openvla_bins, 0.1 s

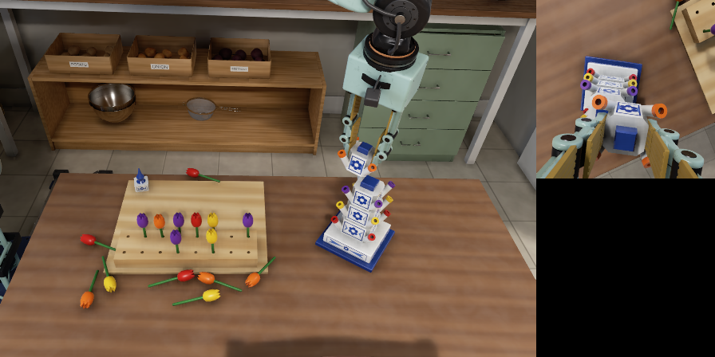R 202 -60 976, -2 63 77, -84 -43 33, 49. Base. Camera 870, 5 -75 -66

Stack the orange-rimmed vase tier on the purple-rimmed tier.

133 133 129 127 130 127 60 128 128 128
